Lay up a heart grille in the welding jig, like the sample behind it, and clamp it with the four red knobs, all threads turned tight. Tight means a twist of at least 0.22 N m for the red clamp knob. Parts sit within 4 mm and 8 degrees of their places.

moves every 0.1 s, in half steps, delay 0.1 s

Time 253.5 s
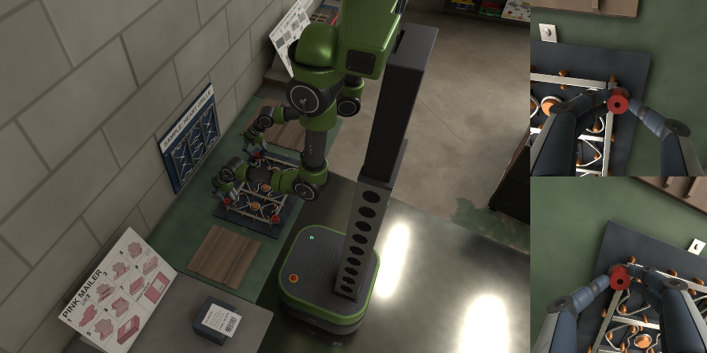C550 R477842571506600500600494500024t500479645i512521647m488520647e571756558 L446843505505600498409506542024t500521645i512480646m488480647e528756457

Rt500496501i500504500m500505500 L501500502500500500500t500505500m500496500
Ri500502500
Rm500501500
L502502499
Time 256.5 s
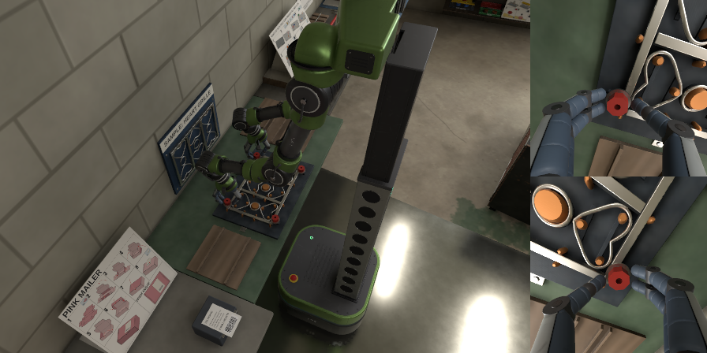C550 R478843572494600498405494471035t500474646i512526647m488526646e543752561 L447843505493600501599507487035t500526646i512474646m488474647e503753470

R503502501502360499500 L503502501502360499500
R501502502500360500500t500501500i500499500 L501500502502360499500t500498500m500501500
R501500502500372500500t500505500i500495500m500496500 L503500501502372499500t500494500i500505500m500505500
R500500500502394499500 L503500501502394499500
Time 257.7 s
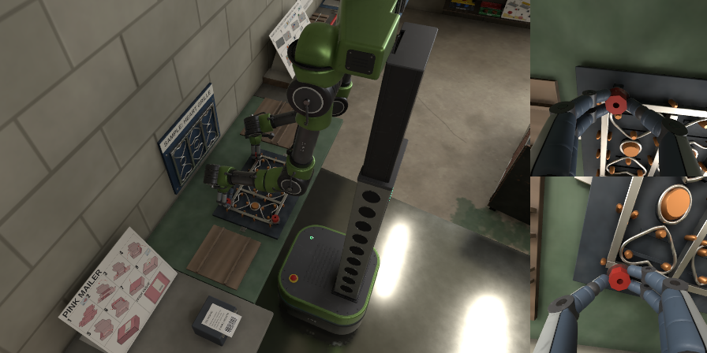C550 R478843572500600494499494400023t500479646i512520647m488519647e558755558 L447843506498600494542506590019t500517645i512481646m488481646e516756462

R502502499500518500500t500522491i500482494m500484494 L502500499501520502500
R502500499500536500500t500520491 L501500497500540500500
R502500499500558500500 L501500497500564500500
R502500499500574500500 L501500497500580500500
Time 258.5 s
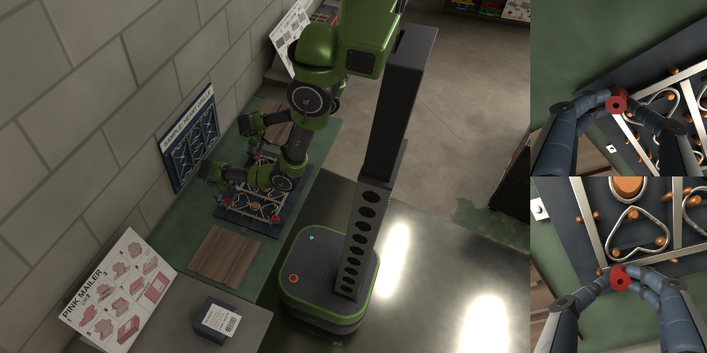C550 R478843572496600495440494420019t500482645i512519646m488517646e550754559 L448843505494600498590507543018t500517644i512482646m488481646e509755466

R501500497500588500500t500527486i500476490m500479491 L499500498499596498500
R501500497500588500500 L499500498500598500500
R501500497500588500500i500477490 L500500500500598500500
R501500497499588498500 L500500500500598500500
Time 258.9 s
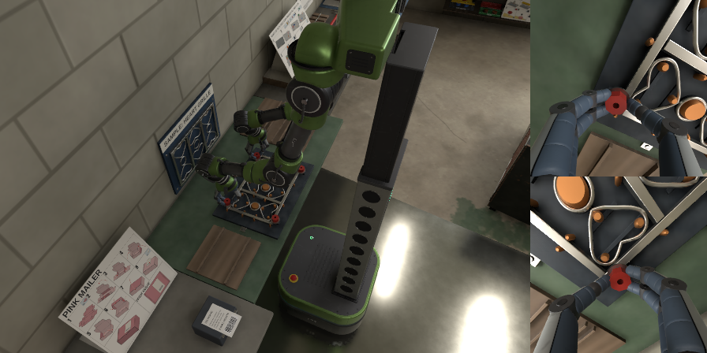C550 R478843571494600498408494462018t500482645i512518646m488517646e545752560 L448843505494600501599506487018t500517644i512482646m488481646e504753469

R501500497500588500500 L498500501500596500500
R501500497500588500500 L498500501500596500500
R501502497500588500500 L499500503500596500500
R499502498498588501500 L499500503500598500500
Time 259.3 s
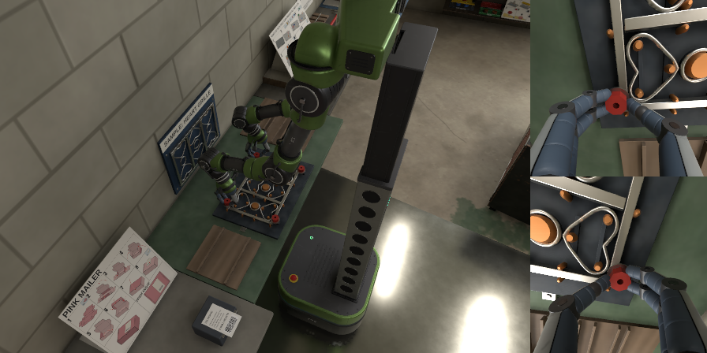C550 R478843571494600501401494514018t500482645i512518646m488517646e542751562 L447843504495600505576506435018t500517644i512482646m488481646e504753471

R499500498498588501500 L499500503500598500500
R499500498500588500500 L499500503500598500500
R499500498500588500500 L500500504498598501500
R499502498500588500500 L500500504498598501500
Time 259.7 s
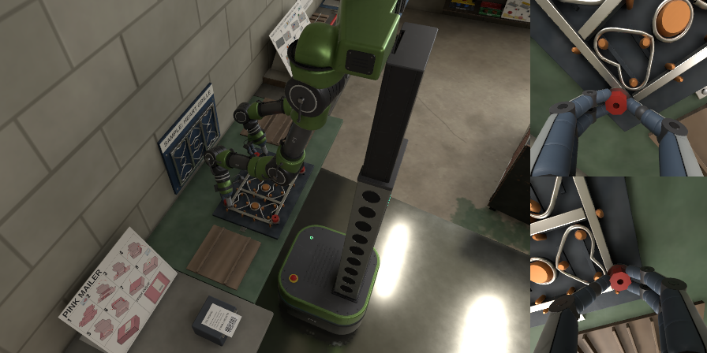C550 R478843571496600504422494562018t500482645i512518646m488517646e544752564 L447843504499600506528506404018t500517644i512482646m488481646e507754471

R499502498500588500500 L502500504501598502500
R499502498500584500500 L502500504501594502500
R500500500498572501500 L502500504500582500500
R500500500499556503500 L502500504500564500500
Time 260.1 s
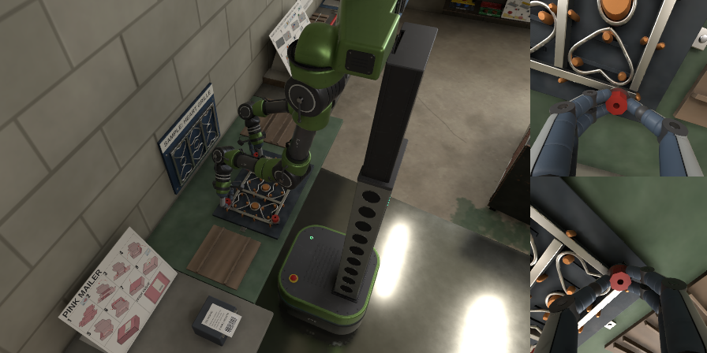C550 R478843571498600506463494593018t500482645i512518646m488517646e549753564 L446843504502600506472506404018t500517644i512482646m488482646e512755469

R500500500501536502500 L503500503500540500500
R502502499500488500500 L502502499500486500500
hold
hold
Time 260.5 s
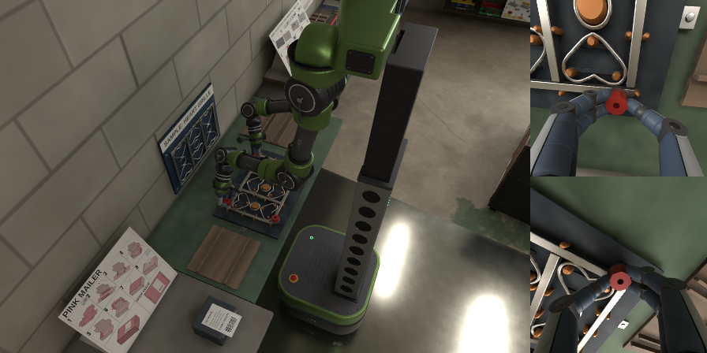C550 R478843571499600506475494597018t500482645i512518646m488517646e552754564 L446843504503600505460506409018t500517644i512482646m488482646e515755467

L503500501
hold
R503500501500504500500 L503500501501504502500
R503500501500514500500 L503498503501514502500
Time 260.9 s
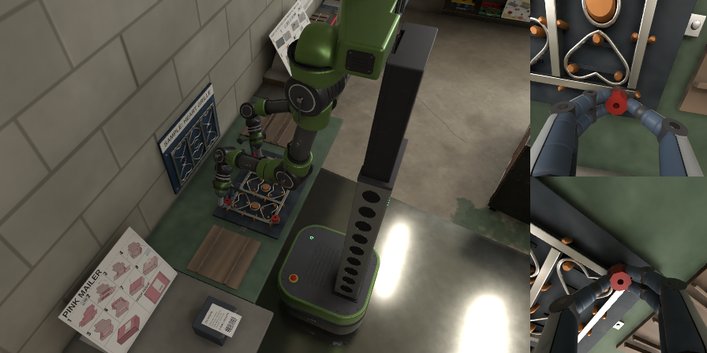C550 R478843571498600505470494595018t500482644i512518646m488517646e551754564 L446843504503600505464506407018t500517644i512482646m488482646e514755468

R503498501500528500500 L505496502501528502500
R503498501501542502500 L503496503501542502500
R503498501501550502500 L503496503501550502500
R501498502500548500500 L503498503501548502500
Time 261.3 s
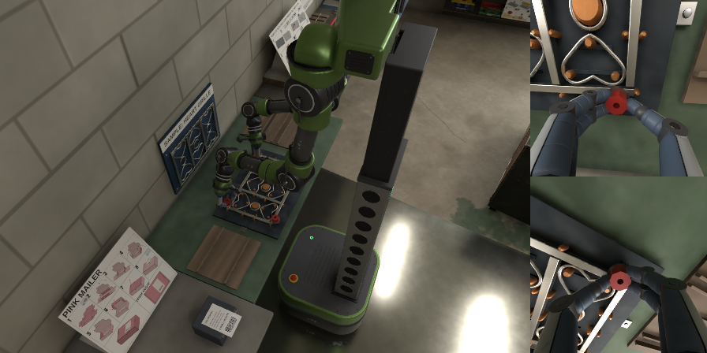C550 R478843571499600506487494599018t500482644i512518646m488517646e553754564 L446843504503600505449506414018t500517644i512482646m488482646e516756466

R501498502500538500500 L503498503498538501500
L503498503498524501500
hold
hold
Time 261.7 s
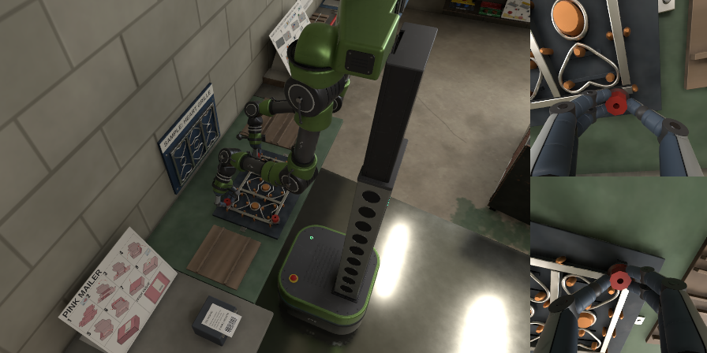C550 R478843571501600506506494600019t500482645i512518646m488517646e556755563 L446843504504600504433505426019t500518644i512482646m488482646e518756464

Rt500526487m500478490
hold
Rt500517493i500486495m500486495 Lt500483493i500513495m500514495
Rt500503499i500497499m500498499 L503496503t500497499i500502499m500502499
R501496502t500499500i500501500m500501500 Lt500501500i500499500m500499500
Rt500498500i500503500m500503500 L503494503t500502500i500497500m500497500
R500494500t500498500i500504500m500504500 L501492502t500502499i500496500m500496500
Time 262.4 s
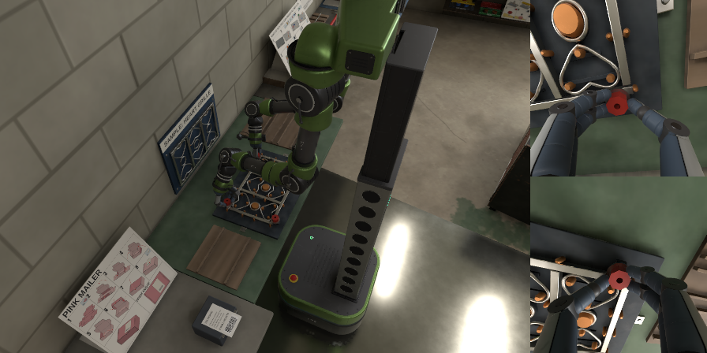C550 R478843571501600506507494600022t500480645i512519646m488518646e556755563 L447843505504600504433505426022t500520645i512482646m488481646e519756464

R500488500t500496500i500505500m500506500 L501486502t500502499i500496500m500496500
R504478498500498500500t500494500i500506500m500507500 L502478499502498499500t500505499i500494500m500494500
R507466497500488500500t500492500i500506500m500507500 L507466497502490499500t500507500i500493500m500494500
R515462493500472500500t500495500i500505500m500506500 L513462494500476500500t500506501i500494501
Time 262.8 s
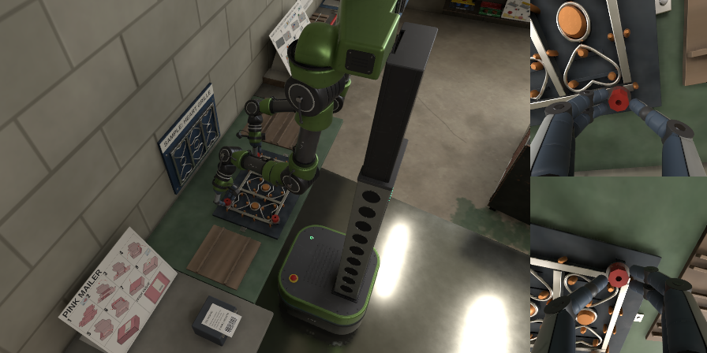C550 R478840571500600506507494600031t500475645i512524647m488523646e557755563 L447841505504600504432506427030t500524644i512477646m488476646e519756463

R524470489500450500500 L522470490500454500500
R533482485500430500500 L529482487500432500500
R540494482500408500500 L536494483500412500500m500499500
R546498481500394500500 L542498481500398500500
